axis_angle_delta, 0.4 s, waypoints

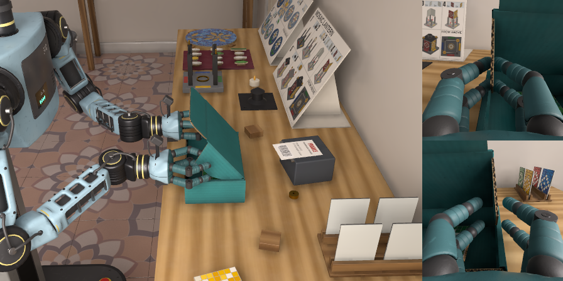R 501 -101 106, 100 -1 -1, -1 -100 -2, 25, tips 18 -21 131, 19 21 131, -19 21 131, -19 -20 131. L 518 104 107, 100 4 1, 4 -100 3, 0, tips 19 6 130, 19 -6 130, -19 -6 130, -19 6 130. Base. Camera 496 -1034 766, 2 85 -53, 100 -3 -1

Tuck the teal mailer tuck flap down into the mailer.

right position: -3.2 -3.3 1.5; rotation: -0.31 0.46 0.83 16.4; thumb: 0.0 -0.1 0.0; index: 0.0 0.0 0.0; middle: 0.0 0.0 0.0; ring: 0.0 0.0 0.0
left position: 0.0 0.0 -0.1; rotation: -0.97 0.23 -0.13 0.1; thumb: 0.0 -2.4 -1.6; index: 0.0 3.6 -2.8; middle: 0.0 3.6 -3.0; ring: 0.0 -3.5 -2.7
base: 0.0 0.0 0.0
